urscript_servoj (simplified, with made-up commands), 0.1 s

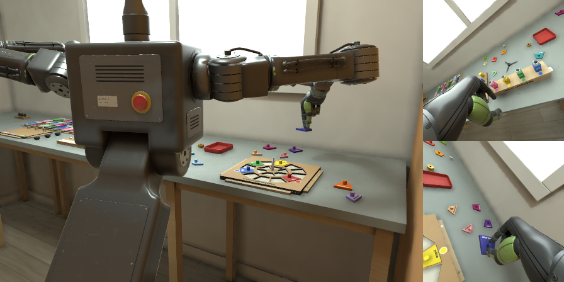R joints 105 70 -110 86 98 -46 -3, 553 -410 152, 3 1 -100, 96 29 3, 2, tips 15 33 124, 16 56 126, 7 44 67, -10 41 60, -21 40 54. L joints 42 104 -30 138 81 -63 46, 349 339 220, 0 0 -100, -100 1 0, 13, tips 15 -27 124, 15 -66 126, 6 -43 74, -10 -40 66, -21 -39 59. Torso joints 389. Base. Camera -689 -382 372, 94 26 -23, 27 -96 0
right: servoj([1.8307, 1.2178, -1.9263, 1.4927, 1.7083, -0.7944, -0.0603])
right: rq_move(250)
right: set_thumb([0.015, 0.033, 0.124])
right: set_index([0.016, 0.056, 0.126])
right: set_middle([0.007, 0.044, 0.067])
right: set_ring([-0.010, 0.041, 0.060])
right: set_little([-0.021, 0.040, 0.054])
left: servoj([0.7387, 1.8073, -0.5316, 2.4130, 1.4100, -1.1047, 0.7960])
left: rq_move(222)
left: set_thumb([0.015, -0.027, 0.124])
left: set_index([0.015, -0.066, 0.126])
left: set_middle([0.006, -0.043, 0.074])
left: set_ring([-0.010, -0.040, 0.066])
left: set_little([-0.021, -0.039, 0.059])
set_torso([0.389])
set_base([0.000, 0.000, 0.0000])

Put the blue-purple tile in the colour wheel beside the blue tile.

right: servoj([1.8590, 1.3063, -1.8208, 1.5988, 1.9235, -0.9630, -0.4234])
right: rq_move(255)
right: set_thumb([0.016, 0.041, 0.122])
right: set_index([0.017, 0.048, 0.123])
right: set_middle([0.007, 0.045, 0.065])
right: set_ring([-0.010, 0.042, 0.058])
right: set_little([-0.021, 0.041, 0.053])
left: servoj([0.7379, 1.8063, -0.5313, 2.4128, 1.4089, -1.1052, 0.7965])
left: set_index([0.015, -0.067, 0.126])
set_base([0.000, 0.000, 0.0002])
